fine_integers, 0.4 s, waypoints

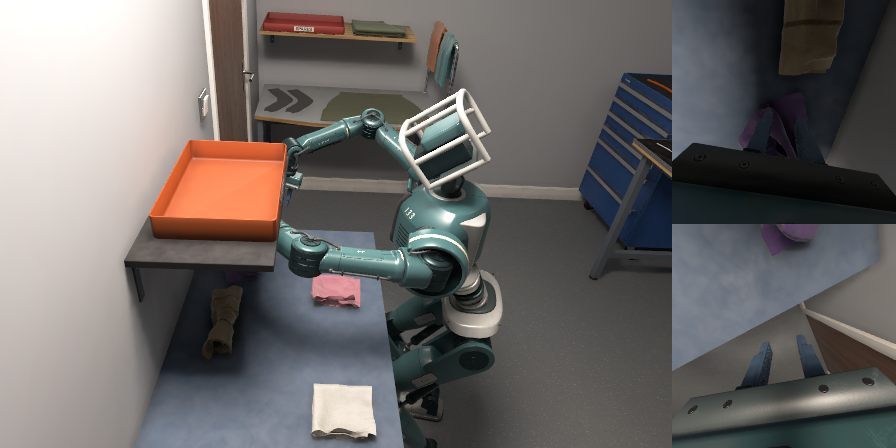R 572 -226 111, 18 1 -98, 98 -1 18, 35. L 595 97 89, 18 1 -98, 98 9 18, 31. Base. Camera 148 1209 1028, 13 -82 -56, -98 -19 6
57194,-22584,11121,21425,21165,2032,3537,59536,9710,8910,20328,22212,1878,3119,0,0,0

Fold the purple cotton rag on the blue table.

57190,-22585,11122,21430,21168,2043,3537,62886,10674,7027,15848,26981,119,3636,-1,11,0
